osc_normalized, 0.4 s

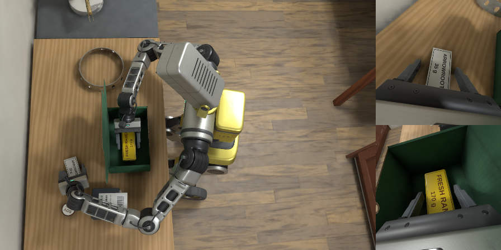R 317 138 38, -16 74 -66, 98 22 0, 74. L 533 280 18, 33 -65 -68, -89 -45 0, 84. Base. Camera 195 574 1650, -7 -33 -94, -99 -12 12

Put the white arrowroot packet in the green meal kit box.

[0.000, 0.000, 0.000, 0.000, 0.000, 0.000, -0.35, -0.016, -0.028, 0.000, -0.045, -0.016, 0.019, -0.53, 0.000, 0.000, 0.000]
